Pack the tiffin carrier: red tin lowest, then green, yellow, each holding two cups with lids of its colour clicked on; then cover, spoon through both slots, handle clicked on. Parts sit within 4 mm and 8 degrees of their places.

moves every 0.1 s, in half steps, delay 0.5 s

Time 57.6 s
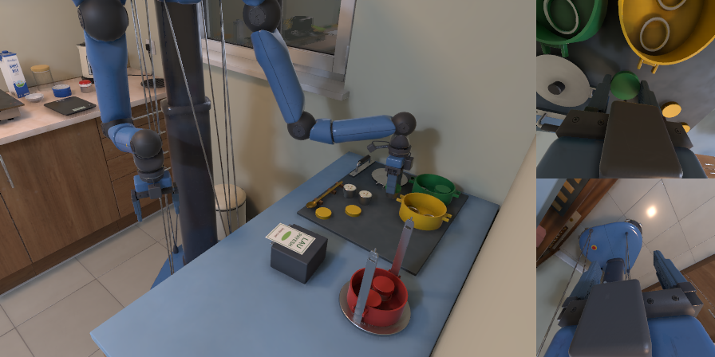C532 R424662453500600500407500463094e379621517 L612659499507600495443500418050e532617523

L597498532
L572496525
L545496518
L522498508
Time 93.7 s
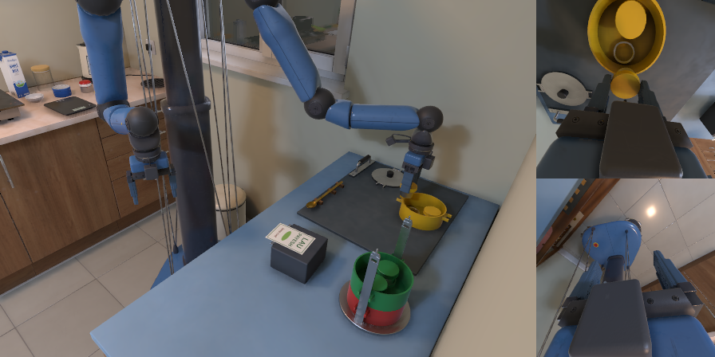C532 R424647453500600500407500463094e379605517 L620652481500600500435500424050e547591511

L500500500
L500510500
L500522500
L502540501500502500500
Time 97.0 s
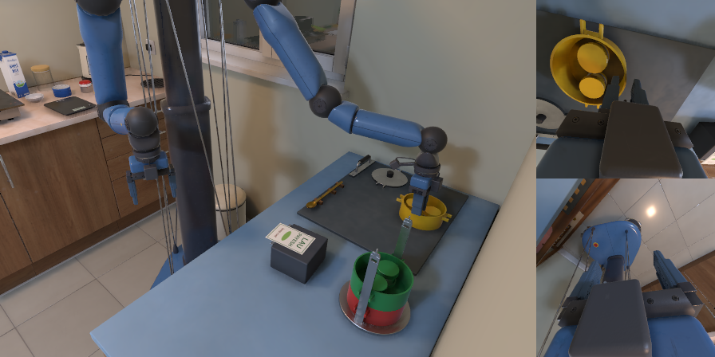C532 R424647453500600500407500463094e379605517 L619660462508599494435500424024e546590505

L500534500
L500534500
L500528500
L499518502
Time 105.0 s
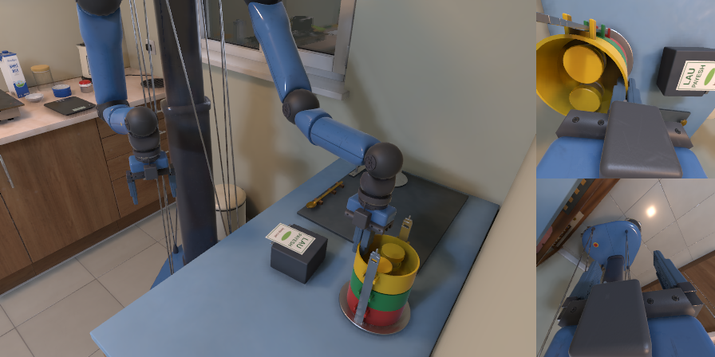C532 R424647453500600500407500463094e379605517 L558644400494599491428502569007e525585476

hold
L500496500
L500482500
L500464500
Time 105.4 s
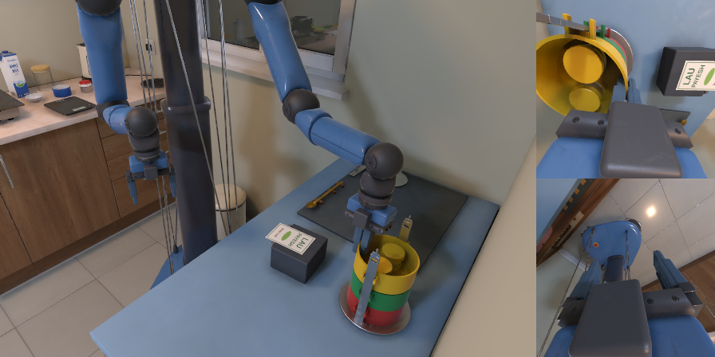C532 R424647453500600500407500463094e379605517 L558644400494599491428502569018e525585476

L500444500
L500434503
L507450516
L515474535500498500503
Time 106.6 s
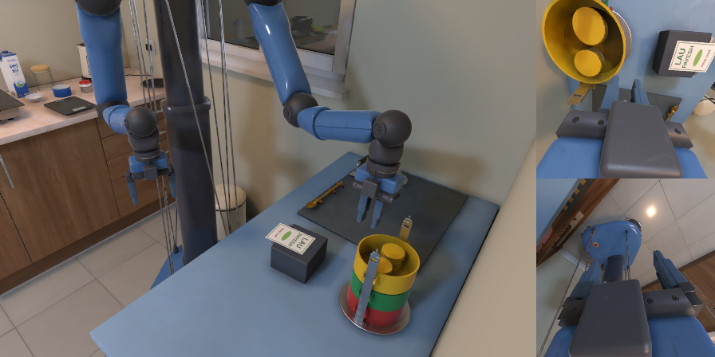C532 R424647453500600500407500463094e379605517 L565631415495599490422502563025e526593488

L547528594500484500500
L546528596502484501504
L546528596502484501500
L546528596500482500500
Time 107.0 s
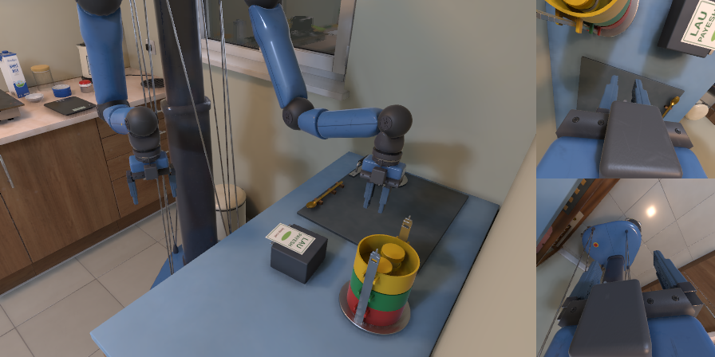C532 R424647453500600500407500463094e379605517 L575637437495599489414502551028e525600502

L546526596500482500500
L544528595500484500503
L547528594500484500500
L546528596500482500500
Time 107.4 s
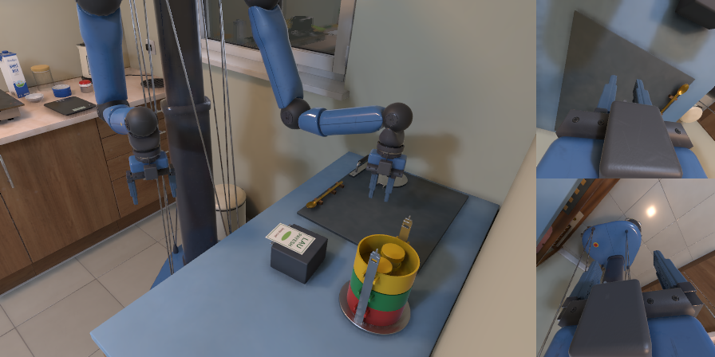C532 R424647453500600500407500463094e379605517 L585644458496599488408501539032e525603513

L546528596500482500500
L546528596500484500503
L546526596501484498500
L546526596503482500500
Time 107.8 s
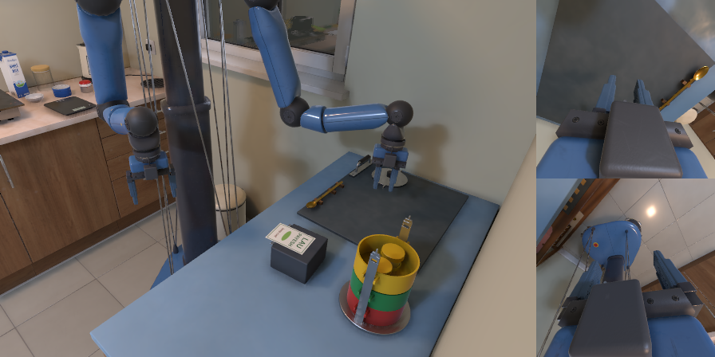C532 R424647453500600500407500463094e379605517 L595650479497599487404501527035e525605520

L546526596502482501500
L547526594500484500504
L547526594500484500500
L542526588500484500500
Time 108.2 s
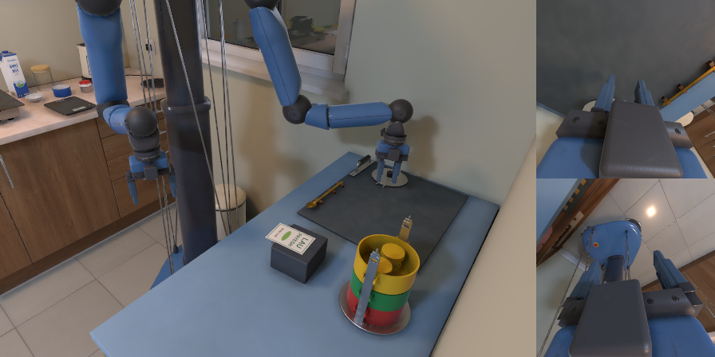C532 R424647453500600500407500463094e379605517 L604655498498599486401500516038e527604525

L533518568501488498500
L520510542501492498500
L509504520
hold
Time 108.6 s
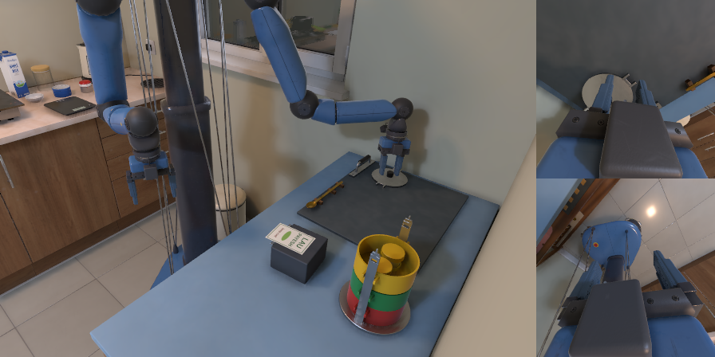C532 R424647453500600500407500463094e379605517 L615662522500599486400500501042e537601533

hold
hold
L501510496
L501522496
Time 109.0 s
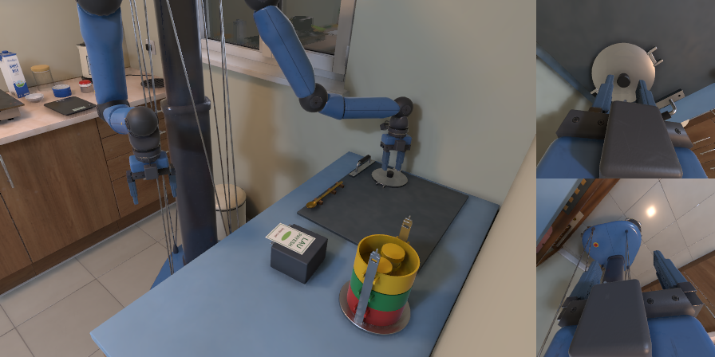C532 R424647453500600500407500463094e379605517 L621666535501599486400500493042e541598537

L500526497
L501524498500498500500
L500514500
hold
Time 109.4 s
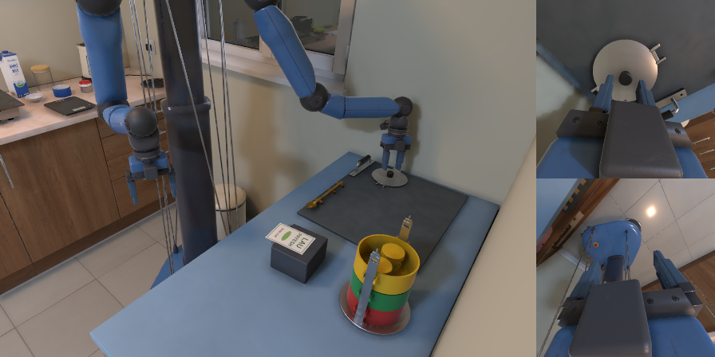C532 R424647453500600500407500463094e379605517 L621666535501599486400500493042e542598536

hold
L498500499500500500473
hold
L500500500
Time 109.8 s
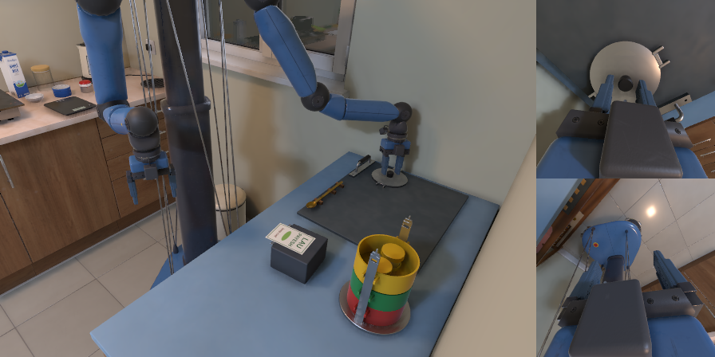C532 R424647453500600500407500463094e379605517 L621672535501599486400500492042e543597536

hold
hold
hold
hold
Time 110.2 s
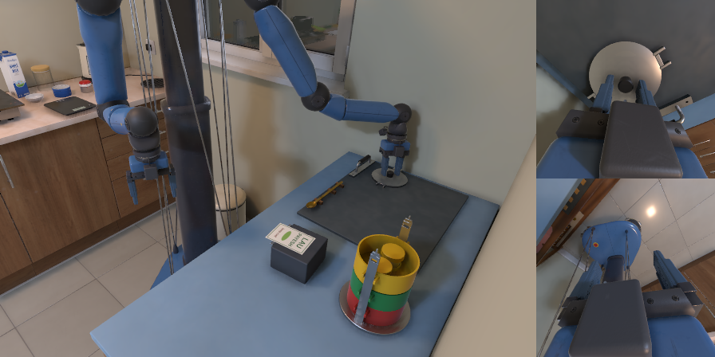C532 R424647453500600500407500463094e379605517 L621672534501599486400500492040e542597536

hold
L500484500
L500468497
L498460486
L497454469
L495446442
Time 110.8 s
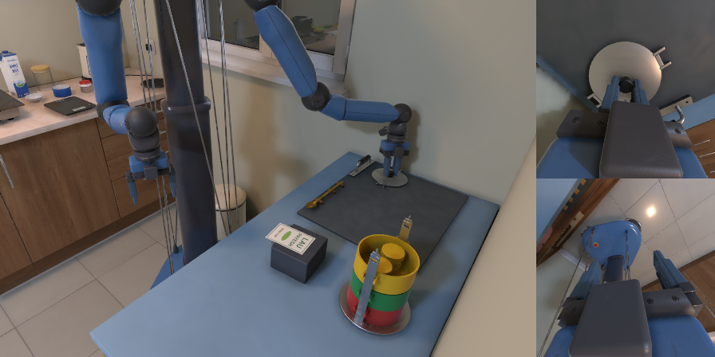C532 R424647453500600500407500463094e379605517 L621672535501599486400500492025e543597536

L494442421
L493442410500502500500
L494444408
L493444407
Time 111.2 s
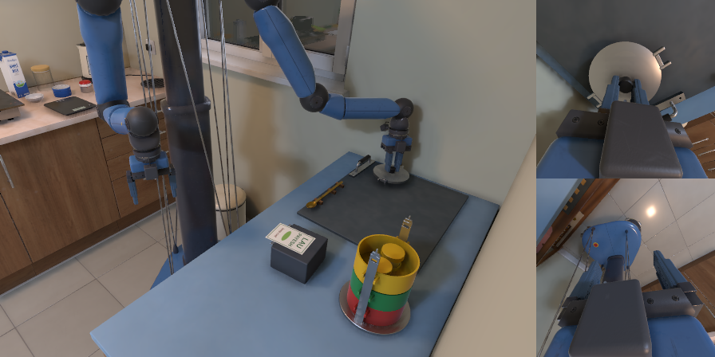C532 R424647453500600500407500463094e379605517 L621664531501599486400500492025e541598535

L491444408
L493444410
L494444408
L493444407499502502500
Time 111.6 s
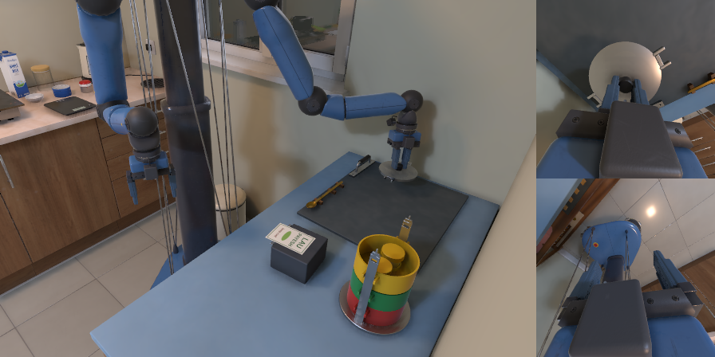C532 R424647453500600500407500463094e379605517 L620651513501599487400500493025e540599528

L493446407
L494444408
L493444410
L491444408
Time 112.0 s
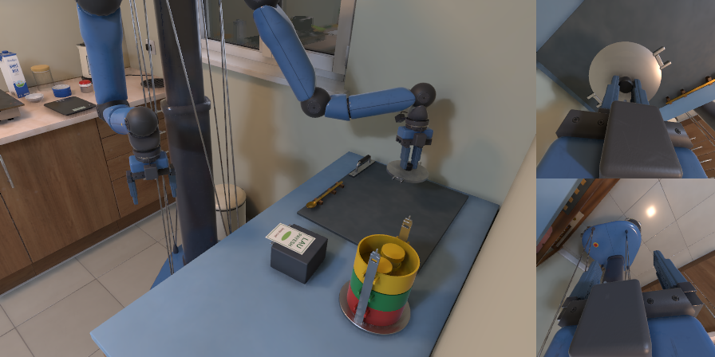C532 R424647453500600500407500463094e379605517 L619639492501599486400501493025e542597520

L490446407
L484450405
L475454406
L464464407
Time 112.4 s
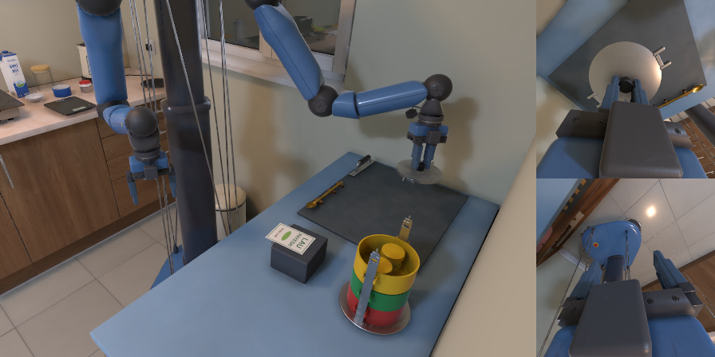C532 R424647453500600500407500463094e379605517 L617627472501599486400500494025e547591510

L456474408
L445486412498502499500
L435494415
L431496416
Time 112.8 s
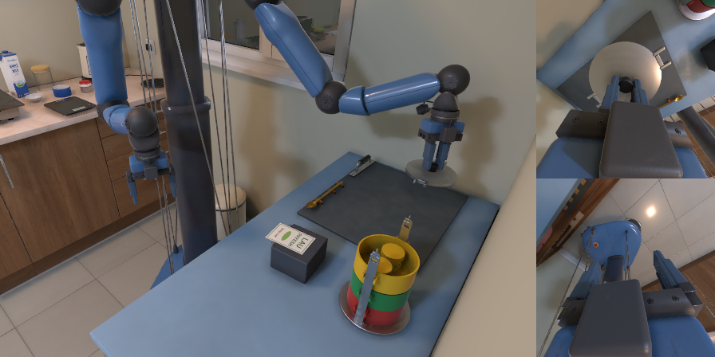C532 R424647453500600500407500463094e379605517 L614616451501599486400500494025e550584499

L433496418
L433498418
L431500416
L431500416
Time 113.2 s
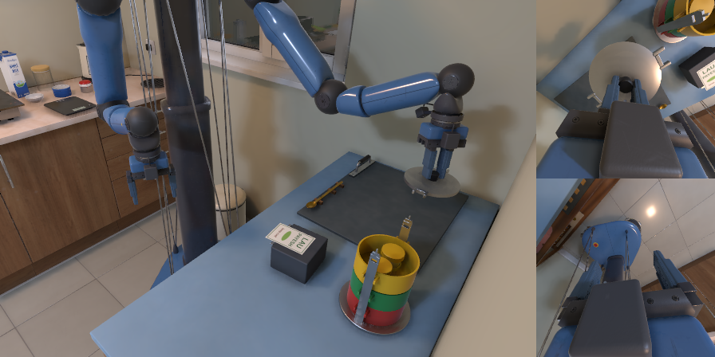C532 R424647453500600500407500463094e379605517 L603613431501599486400500495025e545582489

L433498418500502500500
L433498421
L438496427
L454496445
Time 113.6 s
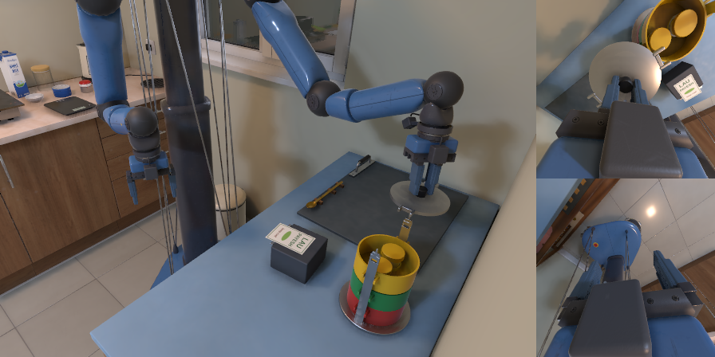C532 R424647453500600500407500463094e379605517 L588613412501599486400500495025e539579480

L472498467
L487498484
L495498493
L498498499
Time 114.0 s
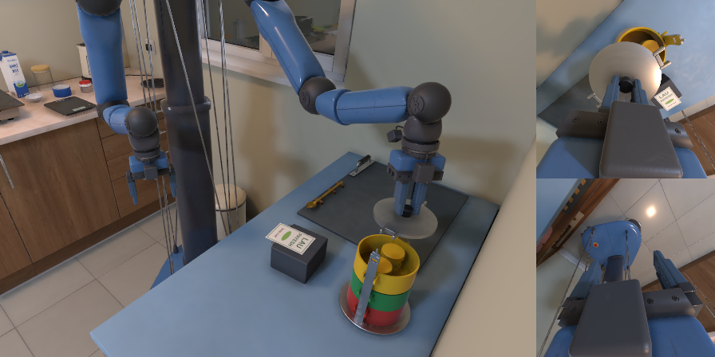C532 R424647453500600500407500463094e379605517 L574613395501599486400500495025e533573469

hold
hold
L500506503
L500516503
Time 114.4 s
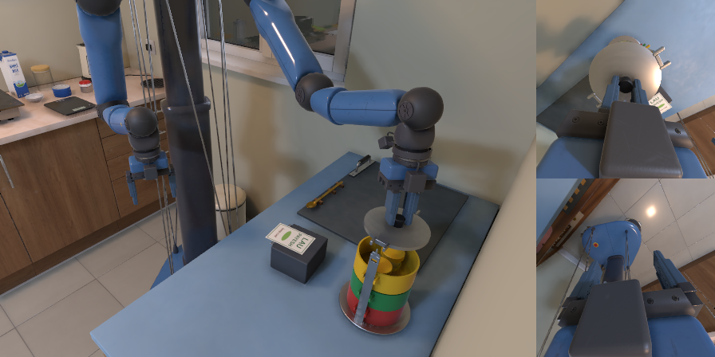C532 R424647453500600500407500463094e379605517 L570613390501599486400500495025e532571467

L500524503497500500500
L502528501
L500534500500500500500
L499540502
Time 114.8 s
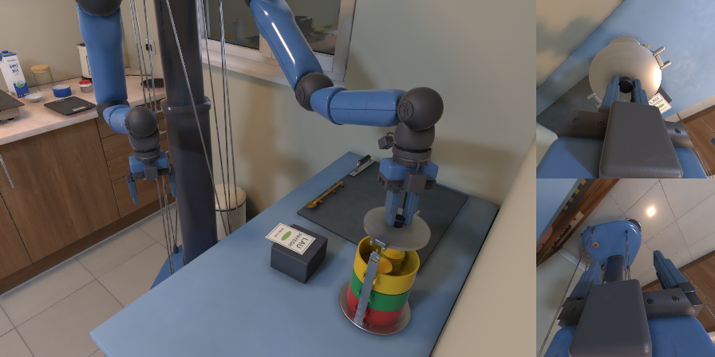C532 R424647453500600500407500463094e379605517 L569613390501599486400500495025e532571467

L500546500
L500548500
L500538500
L499526502
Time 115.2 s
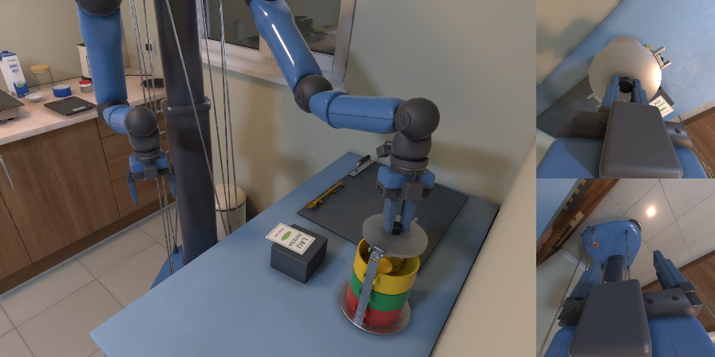C532 R424647453500600500407500463094e379605517 L570620390500599485400500496025e531573468

L499512502
hold
hold
L500500500500500500514
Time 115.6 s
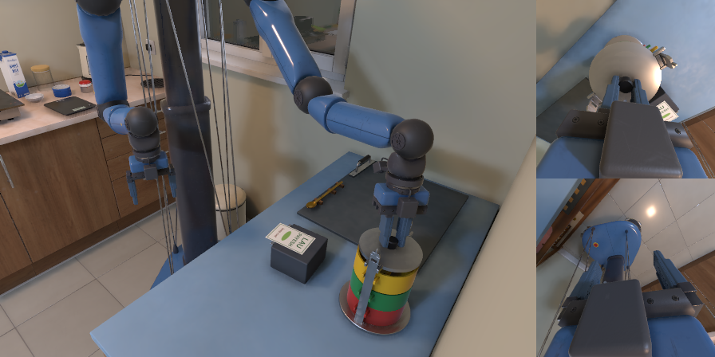C532 R424647453500600500407500463094e379605517 L570630390501599486400500496025e531574469

hold
hold
hold
hold
hold
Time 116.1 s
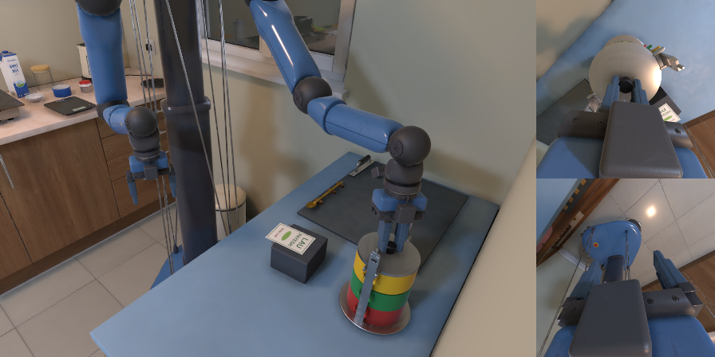C532 R424647453500600500407500463094e379605517 L570631390501599485400500496025e531574469

L499492502
L500478500
L499470507
L498474524
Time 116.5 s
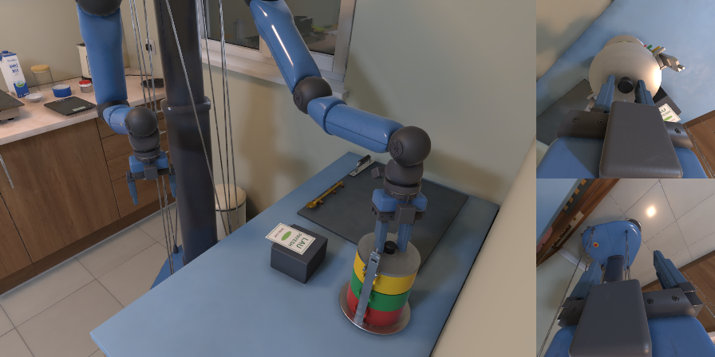C532 R424647453500600500407500463094e379605517 L570631390501599485400500496039e531574469

L497488552500504500500
L496504582500512500500
L495516602500516500500
L495522609499516502500
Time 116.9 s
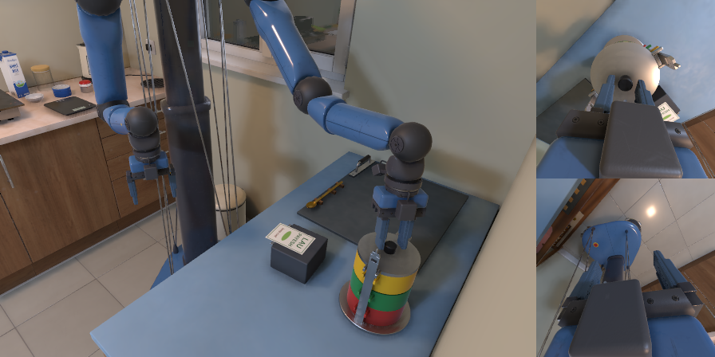C532 R424647453500600500407500463094e379605517 L569627390501599485400500496039e531574469

L495524609500514500503
L493524607500514500500
L493524607502514501500
L494524610502514501500
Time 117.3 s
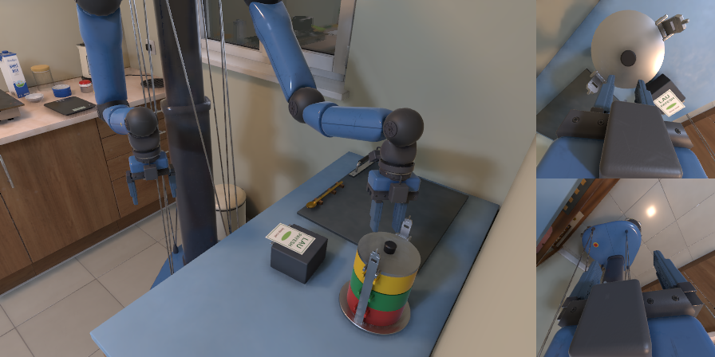C532 R424647453500600500407500463094e379606517 L569628406500599485400500503039e528588481

L495524609500514500500
L495524609500514500500
L496524610502514501500
L499524610502514501500
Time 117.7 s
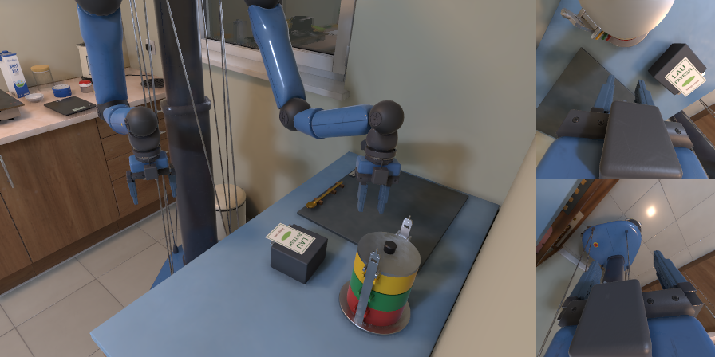C532 R424647453500600500407500463094e379605517 L567632430498599484401500513039e522600499

L503526608500514500500
L507524606500514500500
L513524605500514500503
L517524606500512500500
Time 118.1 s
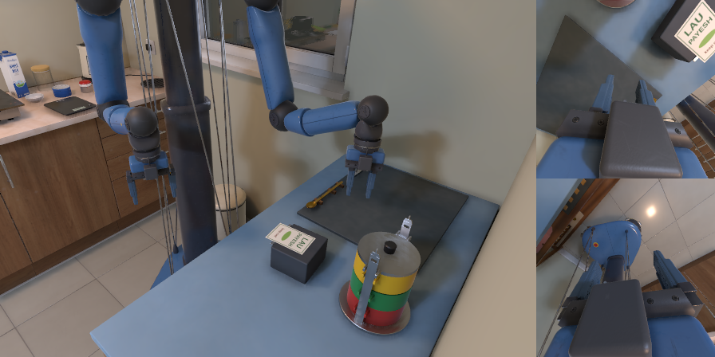C532 R424647453500600500407500463094e379605517 L565638454496599484403500524042e514607515

L520524606502512501500
L520522606503514500500
L520524606501514498500
L520524606500514500500
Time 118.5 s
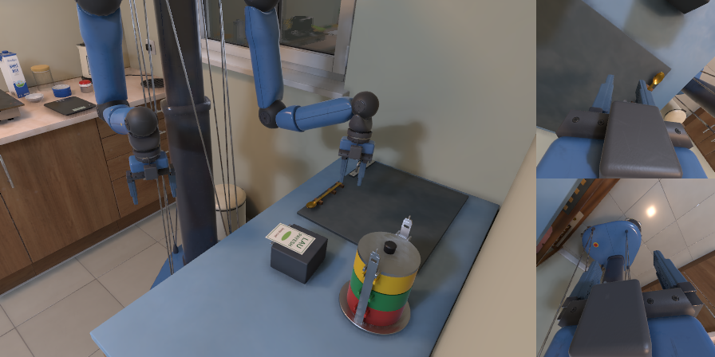C532 R424647453500600500407500463094e379605517 L567643477494599484406500534042e505610527

L520524606500514500500
L520524606503514500500
L520524606503512500500
L521522604500512500500
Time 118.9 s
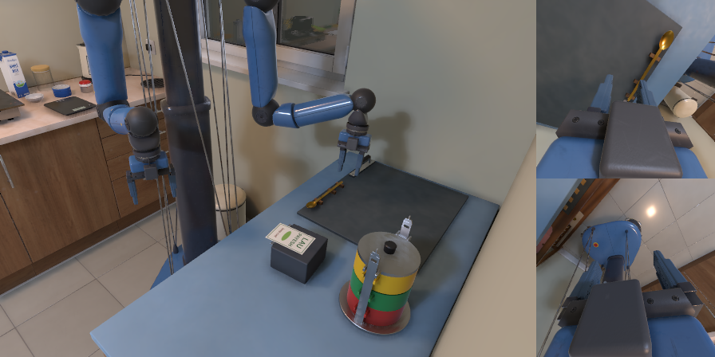C532 R424647453500600500407500463094e379605517 L571648501493598484410500543045e500610531

L520518587500512500500
L514512562503508500500
L508508535503504500500
L504502514
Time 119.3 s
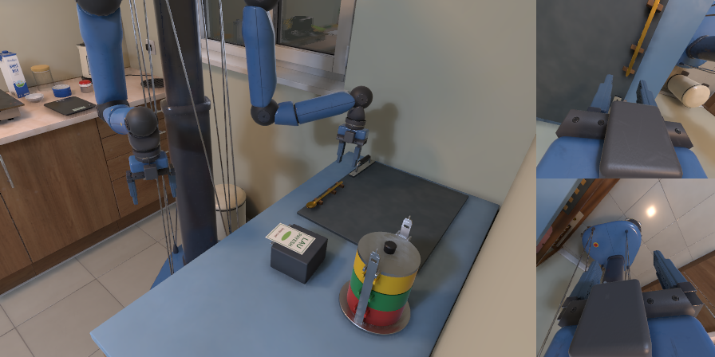C532 R424647453500600500407500463094e379605517 L574653524491598485415500552045e501610533

hold
hold
hold
hold
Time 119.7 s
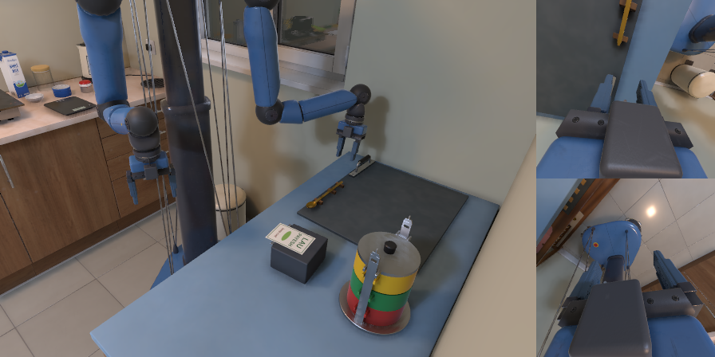C532 R424647453500600500407500463094e379605517 L577656538490598485418500558045e505610534

hold
L500500500 B504494498
B510483495
B516470492
B521460489
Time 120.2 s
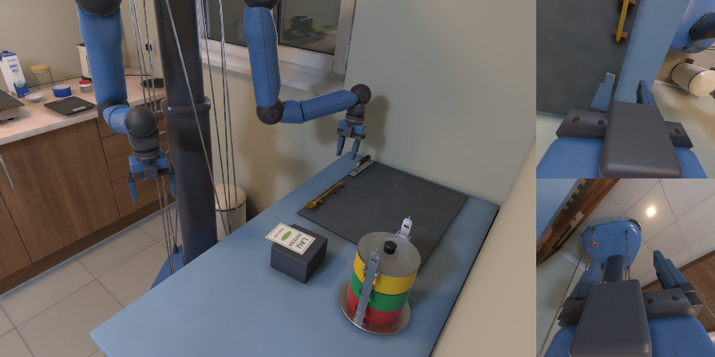C532 R424647453500600500407500463094e379605517 L577656539490598486418500558045e505610534

B526452486
B528447485
B528446485
B527448485
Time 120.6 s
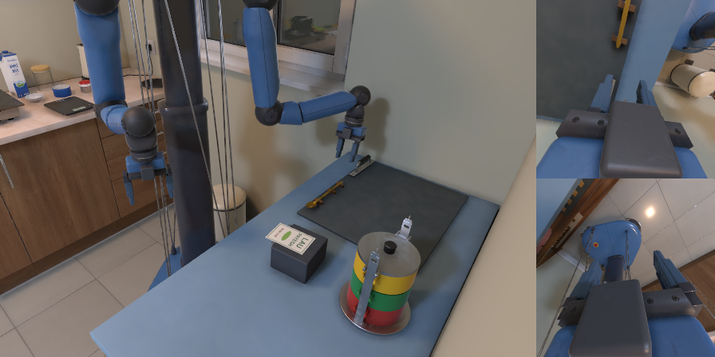C532 R419646449499600499407499465094e374605512 L574657532489598485419500559045e500610527

B525454487
B521461489
B516471491
B510482494
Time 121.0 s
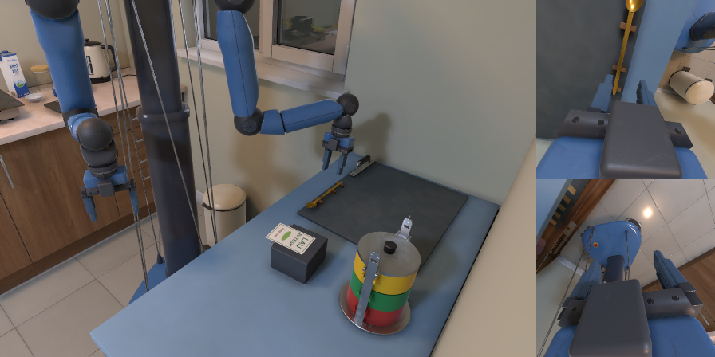C532 R397647429500600500405500469094e356605495 L555656505489598487422500562045e483610505

hold
hold
L507506508 B500500500
L508512506
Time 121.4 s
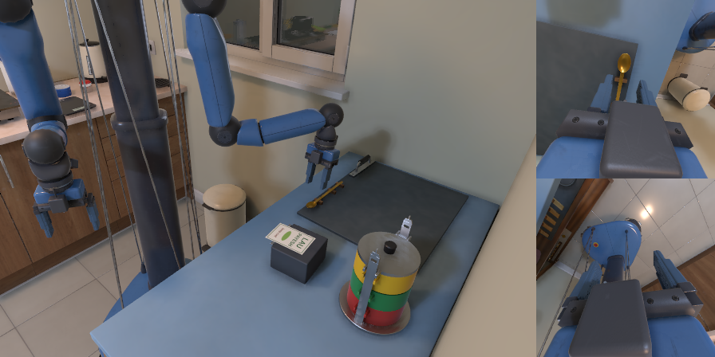C532 R380647415500600500404501472094e342605483 L541656486489599487424500565045e469610488

L506518502
L503536497
L503554500500502500500
L503550503
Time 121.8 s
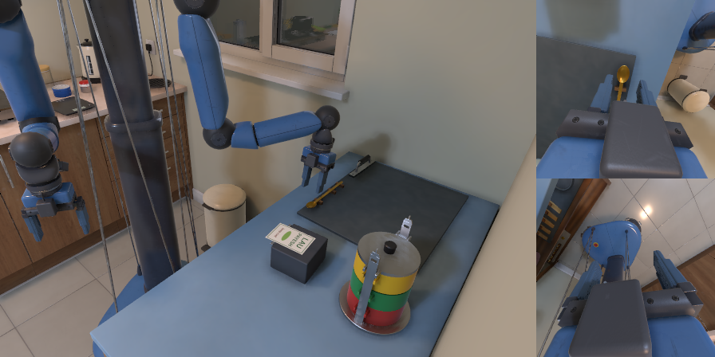C532 R379647414500600500404500472094e341605482 L540657485488598487424500565045e468610487

L505534504
L503518503
hold
hold
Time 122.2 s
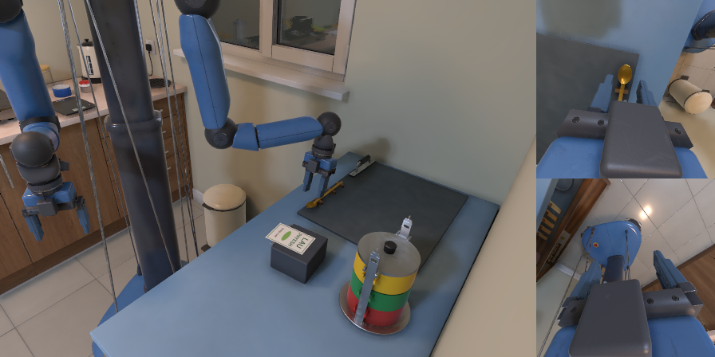C532 R378647413500600500404500473094e340605482 L541665484488598487425500566045e469610487

hold
hold
L497508497500498500500
L495518493
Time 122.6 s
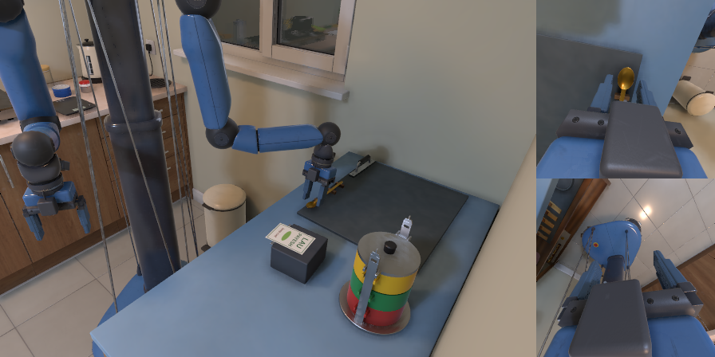C532 R379647414500600500404500472094e340605482 L542670485488598487425500566045e469610487

L495522493
L497520497
L498512499
L500504500
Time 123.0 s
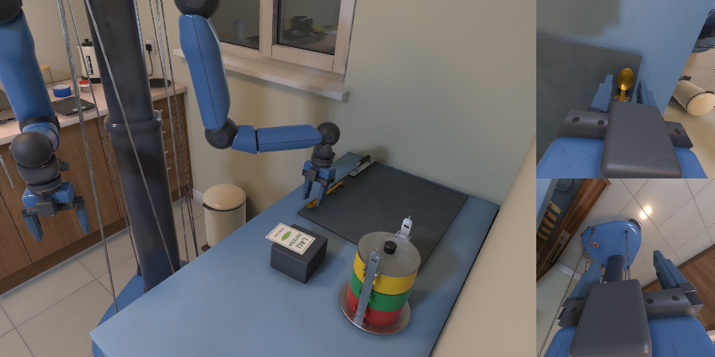C532 R379647414500600500404500473094e340605482 L541670484488598487424500565045e468610487

hold
L500500500498500499475
hold
hold
